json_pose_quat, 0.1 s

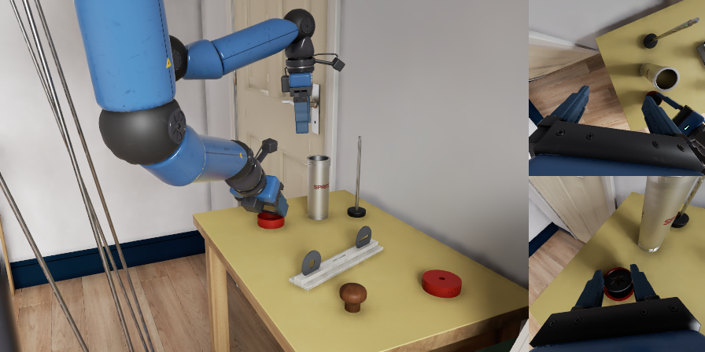R 460 115 38, 61 42 -67, 57 -82 0, 47. L 599 198 200, 7 -1 -100, -60 -80 -4, 94. Camera -35 -749 421, 46 84 -30, 87 -49 -2
{"right": {"position": [0.460, 0.115, 0.038], "rotation": [0.122, -0.873, -0.274, -0.385], "gripper": 0.047}, "left": {"position": [0.599, 0.198, 0.200], "rotation": [0.008, -0.948, 0.317, -0.033], "gripper": 0.094}}

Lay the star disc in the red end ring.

{"right": {"gripper": 0.061}}
